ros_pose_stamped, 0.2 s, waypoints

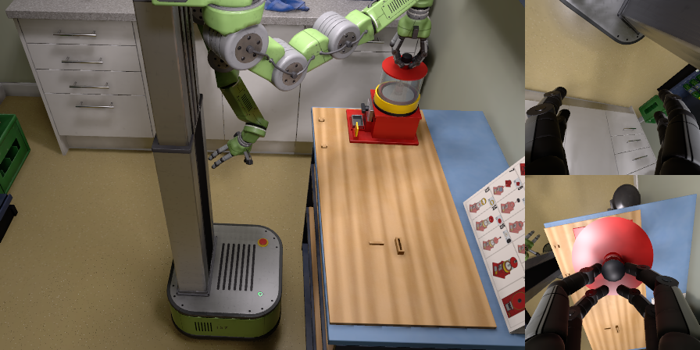R 569 153 1142, 2 2 -100, 99 -13 2, 28, tips 18 -21 147, 18 23 147, -18 13 146, -18 -14 146. L -2 257 611, -44 24 -87, -80 -55 25, 126, tips 18 74 147, 18 -74 147, -18 -74 147, -18 74 147. Base. Camera 176 -1183 1939, -2 71 -70, 100 4 1
right_pose: {position: {x: 0.5692, y: 0.1534, z: 1.1422}, orientation: {x: 0.752, y: 0.659, z: 0.015, w: 0.002}}
right_gripper: {position: 0.0280}
right_thumb: {thumb_x: 0.0185, thumb_y: -0.0209, thumb_z: 0.1472}
right_index: {index_x: 0.0184, index_y: 0.0231, index_z: 0.1471}
right_middle: {middle_x: -0.0184, middle_y: 0.0135, middle_z: 0.1463}
right_ring: {ring_x: -0.0184, ring_y: -0.0135, ring_z: 0.1464}
left_pose: {position: {x: -0.0018, y: 0.2573, z: 0.6114}, orientation: {x: 0.841, y: -0.476, z: -0.258, w: 0.003}}
left_gripper: {position: 0.1261}
left_thumb: {thumb_x: 0.0184, thumb_y: 0.0740, thumb_z: 0.1466}
left_index: {index_x: 0.0184, index_y: -0.0741, index_z: 0.1465}
left_middle: {middle_x: -0.0184, middle_y: -0.0741, middle_z: 0.1465}
left_ring: {ring_x: -0.0184, ring_y: 0.0741, ring_z: 0.1465}
base: {forward: 0.0000, left: 0.0000, turn_left: 0.000}

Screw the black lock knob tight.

right_pose: {position: {x: 0.5695, y: 0.1535, z: 1.1417}, orientation: {x: 0.752, y: 0.659, z: 0.014, w: 0.002}}
right_gripper: {position: 0.0104}
right_thumb: {thumb_x: 0.0185, thumb_y: -0.0039, thumb_z: 0.1402}
right_index: {index_x: 0.0184, index_y: -0.0019, index_z: 0.1371}
right_middle: {middle_x: -0.0184, middle_y: -0.0015, middle_z: 0.1373}
right_ring: {ring_x: -0.0184, ring_y: 0.0025, ring_z: 0.1373}
left_pose: {position: {x: -0.0016, y: 0.2573, z: 0.6114}, orientation: {x: 0.841, y: -0.476, z: -0.259, w: 0.003}}
base: {forward: 0.0000, left: -0.0001, turn_left: 0.000}
